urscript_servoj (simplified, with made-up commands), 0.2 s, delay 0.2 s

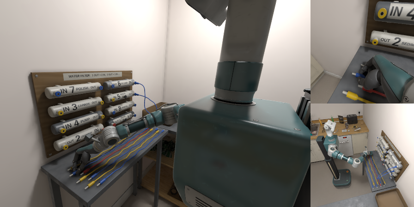R joints 70 25 -95 83 48 -32 80, 614 94 18, -8 53 -84, 99 13 -1, 2, tips 15 34 124, 16 57 125, 7 45 64, -10 42 57, -22 41 52. Torso joints 692. Base. Camera 10 314 505, 58 -77 -27, -79 -61 5
servoj([1.2234, 0.4446, -1.6500, 1.4516, 0.8435, -0.5505, 1.4031])
rq_move(250)
set_thumb([0.015, 0.034, 0.124])
set_index([0.016, 0.057, 0.125])
set_middle([0.007, 0.045, 0.064])
set_ring([-0.010, 0.042, 0.057])
set_little([-0.022, 0.041, 0.052])
set_torso([0.692])
set_base([0.000, 0.000, 0.0000])

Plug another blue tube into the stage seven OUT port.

servoj([1.2593, 0.4658, -1.6327, 1.5100, 0.8345, -0.6162, 1.4641])
rq_move(255)
set_thumb([0.016, 0.046, 0.120])
set_index([0.018, 0.046, 0.121])
set_middle([0.007, 0.045, 0.063])
set_ring([-0.010, 0.043, 0.056])
set_little([-0.021, 0.041, 0.051])
set_base([0.000, 0.000, 0.0001])
